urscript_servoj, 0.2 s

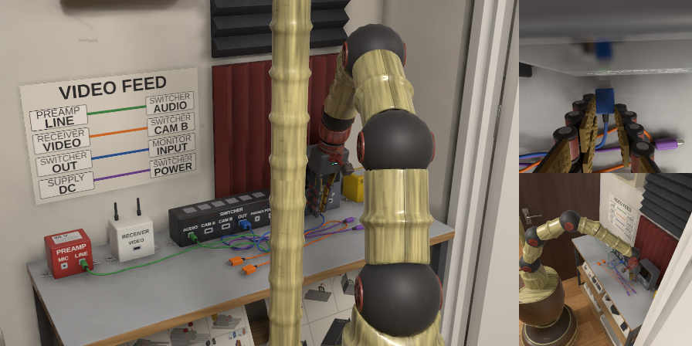R joints 9 23 29 74 10 43 -36, 733 -83 827, 21 8 -97, 34 -94 0, 19. Torso joints 64. Camera -718 362 1498, 92 -18 -36, -19 -98 0
servoj([0.1628, 0.3951, 0.5049, 1.2906, 0.1668, 0.7566, -0.6210])
rq_move(217)
set_torso([0.064])

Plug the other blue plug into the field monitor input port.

servoj([0.1625, 0.4057, 0.4997, 1.2790, 0.1653, 0.7626, -0.6193])
rq_move(255)
